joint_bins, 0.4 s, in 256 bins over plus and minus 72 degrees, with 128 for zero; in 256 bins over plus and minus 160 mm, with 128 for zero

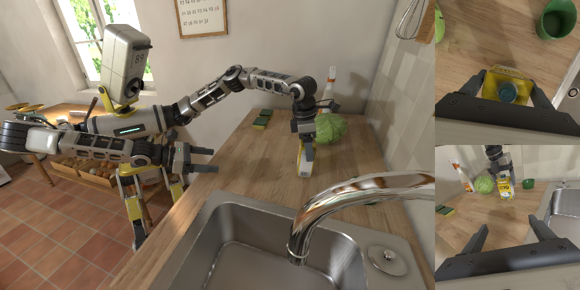R joints 116 2 -113 94 -42 -4 -20, 417 246 112, 17 94 -31, 98 -18 0, 87. L joints -37 129 19 58 -59 79 -140, 484 565 92, 13 16 -98, 79 -61 0, 87. Torso joints 306. Camera 913 117 462, -83 25 -50, 34 93 -9

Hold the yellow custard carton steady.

128 128 128 128 128 128 128 202 128 128 128 128 128 128 128 189 128
